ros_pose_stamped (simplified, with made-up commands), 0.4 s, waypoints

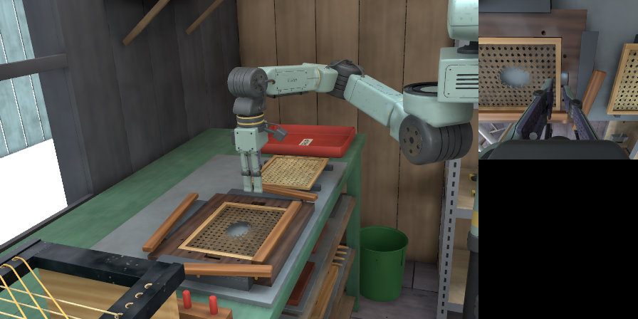R 619 63 96, 0 0 -100, 0 -100 0, 17. Base. Camera 234 997 505, 39 -86 -32, -92 -39 -8
pose: {position: {x: 0.6190, y: 0.0635, z: 0.0956}, orientation: {x: 1.000, y: -0.001, z: -0.001, w: 0.002}}
gripper: {position: 0.0172}
base: {forward: 0.0000, left: 0.0000, turn_left: 0.000}

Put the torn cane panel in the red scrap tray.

pose: {position: {x: 0.6200, y: 0.0628, z: 0.0456}, orientation: {x: 1.000, y: -0.004, z: -0.001, w: -0.002}}
